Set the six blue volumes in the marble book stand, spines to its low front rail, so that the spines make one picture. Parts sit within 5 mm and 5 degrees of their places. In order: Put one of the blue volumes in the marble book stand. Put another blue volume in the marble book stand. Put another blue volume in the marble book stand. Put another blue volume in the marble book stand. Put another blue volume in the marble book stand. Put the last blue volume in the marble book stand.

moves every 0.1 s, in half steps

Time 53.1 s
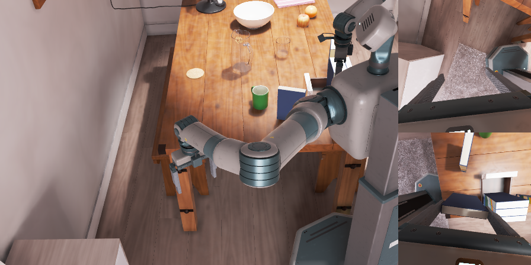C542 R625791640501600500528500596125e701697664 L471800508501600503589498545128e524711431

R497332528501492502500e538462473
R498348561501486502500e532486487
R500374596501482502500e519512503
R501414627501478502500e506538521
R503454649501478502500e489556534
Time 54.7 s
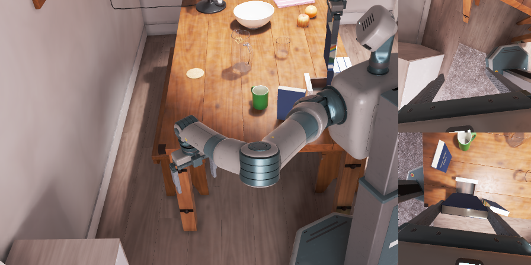C542 R625767685501600500507500600125e714698662 L471799509501600503589498545128e524711431

R499504496
R499516496500498500500
R499540496
R501570498
R503598497
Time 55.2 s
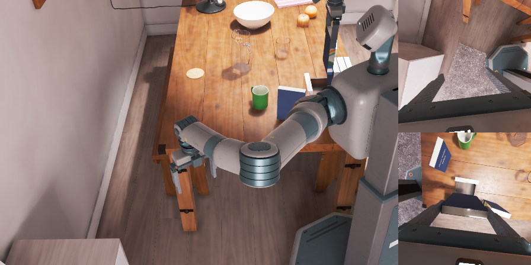C542 R625774685501600500506500600125e713701663 L471799509501600503589498545128e524711431

R503616497e448574544
R505620496e447574542
R505612496e447572540
R505602496e448572538
R506592498499500498500e445564534
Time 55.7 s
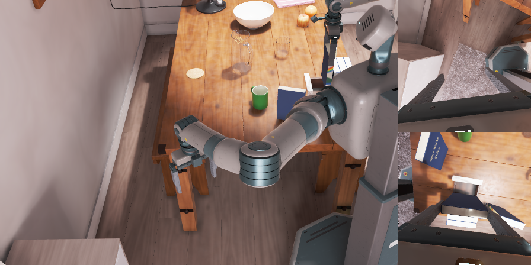C542 R625797685500600500506500600125e713711668 L471799509501600503589498545128e524711431

R506584498
R506574500
R506564500
R506554498499500498500
R506542498
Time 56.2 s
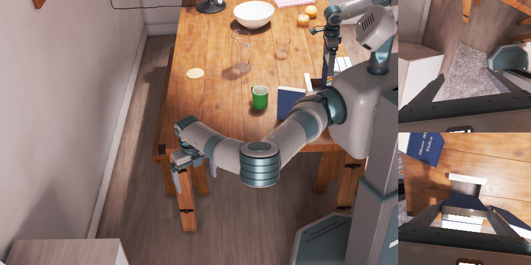C542 R626811686501600500506500600125e712718670 L471799509501600503589498545128e524711431

R505534495
R503524495
R503516495500500500500
hold
R503504497
